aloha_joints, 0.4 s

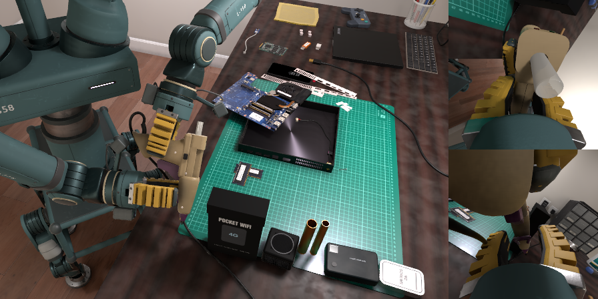R joints 5 74 13 109 -52 -64 -63, 546 125 113, 55 84 -2, 64 -40 66, 47. L joints 68 62 72 133 -101 34 -58, 483 128 175, 41 -55 -73, 65 -39 65, 26. Torso joints 103. Camera 947 -8 653, -61 36 -71, 47 88 4
[1.182, 1.089, 1.257, 2.320, -1.761, 0.595, -1.018, 0.30, 0.083, 1.298, 0.230, 1.909, -0.904, -1.119, -1.103, 0.54, 0.103]

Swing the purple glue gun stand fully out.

[1.183, 1.088, 1.259, 2.322, -1.764, 0.595, -1.015, 0.06, 0.083, 1.298, 0.230, 1.910, -0.904, -1.119, -1.104, 0.00, 0.103]
